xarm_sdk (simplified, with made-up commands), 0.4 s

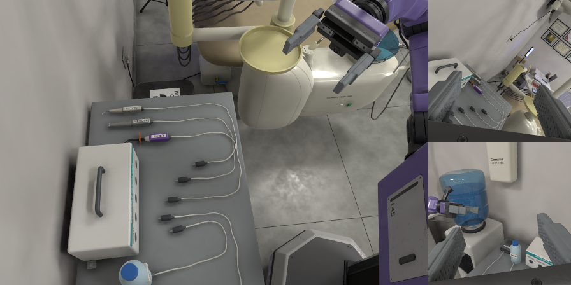R 415 -129 544, 52 85 -9, 85 -51 10, 94. L 487 250 410, 65 -76 -7, -66 -61 44, 94. Camera 501 264 931, 9 -48 -87, -97 -22 2
right.set_servo_cartesian([414.6, -128.5, 543.6, 134.1, -82.3, 104.5])
right.set_gripper_position(850)
left.set_servo_cartesian([486.9, 250.2, 409.5, 99.1, -63.7, 32.4])
left.set_gripper_position(850)

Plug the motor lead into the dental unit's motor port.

right.set_servo_cartesian([429.5, -127.2, 530.3, 149.8, -81.8, 87.2])
